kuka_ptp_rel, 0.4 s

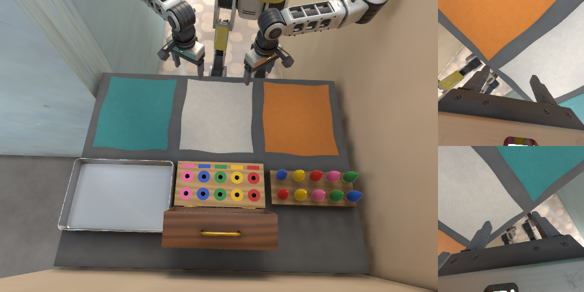R joints 77 35 -79 89 -100 94 -107, 489 -160 894, 0 0 -100, -34 -94 0, 86. L joints 83 25 -87 91 -97 90 -70, 464 79 894, 0 0 -100, 71 -71 0, 86. Torso joints 386. Base. Camera 1016 33 1561, -37 -5 -93, -19 98 2

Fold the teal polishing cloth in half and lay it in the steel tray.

R: PTP_REL {A1 -0.27, A2 -2.63, A3 -0.33, A4 -5.67, A5 -1.15, A6 -0.72, A7 3.87}
R: GRIP(79.0)
L: PTP_REL {A1 -1.06, A2 -2.35, A3 -0.01, A4 -1.83, A5 -1.01, A6 -0.31, A7 14.88}
L: GRIP(79.0)
